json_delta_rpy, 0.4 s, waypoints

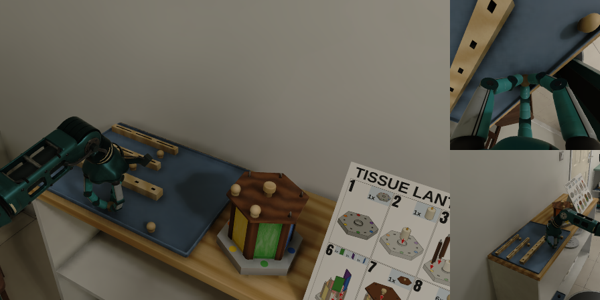R 324 -123 28, 0 0 -100, -96 26 0, 11, tips 0 -13 151, 12 7 152, -12 7 152. Base. Camera -337 -365 668, 82 -3 -57, 2 -100 8

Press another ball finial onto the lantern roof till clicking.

{"arm": {"position": {"x": 0.4, "y": -2.0, "z": 22.0}, "grip": 0.24, "thumb": {"thumb_x": 0.0, "thumb_y": 31.0, "thumb_z": -22.0}, "index": {"index_x": -38.0, "index_y": -22.2, "index_z": -37.3}, "middle": {"middle_x": 37.9, "middle_y": -22.2, "middle_z": -37.3}}}
